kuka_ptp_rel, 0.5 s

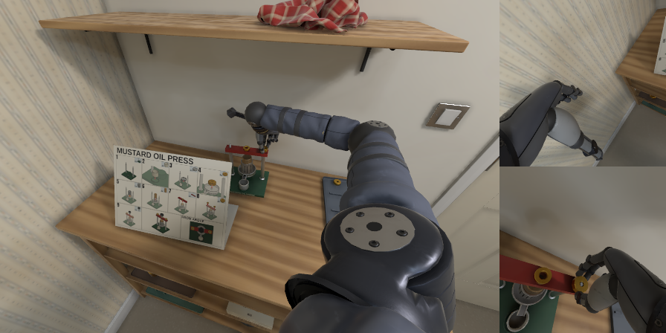R joints 61 74 -65 87 45 -85 89, 522 -587 189, 0 0 -100, 27 -96 0, 23, tips 9 27 123, 24 64 125, 6 66 124, -10 42 56, -22 42 51. L joints 88 51 -55 105 68 -98 45, 556 253 428, 0 0 -100, -100 0 0, 96, tips 15 12 123, 21 -106 124, 4 -106 125, -13 -107 122, -28 -104 102. Torso joints 800. Base. Head -47 41. Camera 108 -62 669, 51 -55 -66, -73 -68 0

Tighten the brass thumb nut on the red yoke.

R: PTP_REL {A1 0.68, A2 -1.39, A3 -0.02, A4 -1.40, A5 -0.05, A6 -2.89, A7 2.85}
R: GRIP(7.8)
R: SET_thumb({thumb_x 4.0, thumb_y 4.8, thumb_z -2.3})
R: SET_index({index_x 0.1, index_y -1.8, index_z -1.2})
R: SET_middle({middle_x 0.5, middle_y -3.1, middle_z -2.0})
L: PTP_REL {A1 -0.04, A2 0.03, A3 0.00, A4 -0.12, A5 0.00, A6 0.08, A7 -0.12}
